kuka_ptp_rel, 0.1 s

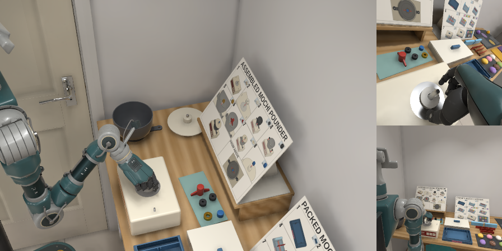R joints 1 -1 0 133 -34 -108 55, 411 -244 127, 16 7 -99, 34 -94 -1, 40, tips 15 9 124, 15 84 126, 7 44 74, -10 40 63, -22 39 57. Torso joints 799. Base. Camera -43 -1171 1449, 39 58 -71, 85 -53 3

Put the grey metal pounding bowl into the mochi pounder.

PTP_REL {A1 1.43, A2 -0.05, A3 -0.26, A4 -0.07, A5 -0.49, A6 -1.31, A7 -0.72}
SET_little({little_x 0.2, little_y -0.1, little_z 1.6})
